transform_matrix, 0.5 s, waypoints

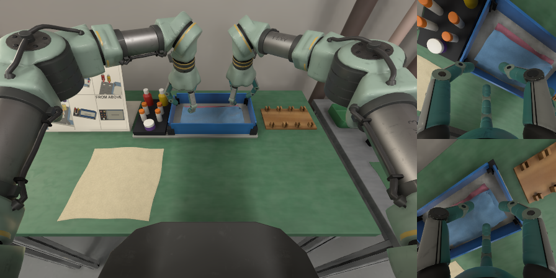R 696 -113 117, 27 -7 -96, -85 -49 -20, 52, tips 0 -34 146, 29 17 146, -29 17 146. L 636 77 132, 20 7 -98, 85 -51 14, 52, tips 0 34 147, 29 -17 146, -29 -17 147. Base. Head 0 48. Camera 107 0 537, 66 0 -75, 0 -100 0
right matrix: 0.461 -0.846 0.269 0.696 -0.866 -0.495 -0.070 -0.113 0.192 -0.201 -0.961 0.117; gripper: 0.052; thumb: 0.000 -0.034 0.146; index: 0.029 0.017 0.146; middle: -0.029 0.017 0.146
left matrix: 0.486 0.851 0.199 0.636 0.858 -0.508 0.074 0.077 0.164 0.135 -0.977 0.132; gripper: 0.052; thumb: 0.000 0.034 0.147; index: 0.029 -0.017 0.146; middle: -0.029 -0.017 0.147
base: 0.000 0.000 0.000
head: -0.001 0.838

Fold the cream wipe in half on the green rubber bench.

right matrix: 0.483 -0.870 0.094 0.535 -0.866 -0.491 -0.099 -0.132 0.132 -0.034 -0.991 0.114
left matrix: 0.500 0.864 0.064 0.510 0.857 -0.504 0.109 0.117 0.127 0.000 -0.992 0.108; gripper: 0.051; index: 0.030 -0.017 0.147; middle: -0.029 -0.016 0.147
head: 0.000 0.838
